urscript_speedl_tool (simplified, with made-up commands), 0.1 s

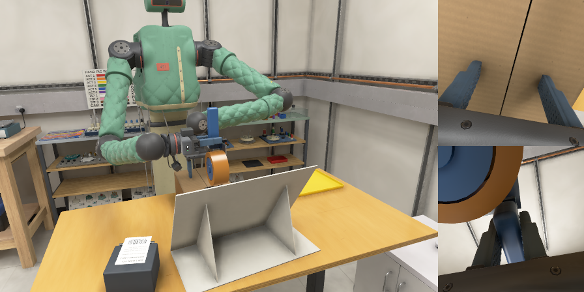R -16 248 866, 95 0 31, -31 0 95, 22. L -91 443 1054, 0 100 0, -95 0 -32, 70. Base. Camera 570, -1 30 95, 100 3 0

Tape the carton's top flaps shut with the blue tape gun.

right: speedl(in_tool([0.040, 0.021, -0.001, 0.00, 0.00, 0.00]), a=5)
right: rq_move(255)
left: speedl(in_tool([0.000, 0.000, 0.000, 0.00, 0.00, 0.00]), a=5)
left: rq_move(93)
set_base([0.000, 0.000, 0.00])
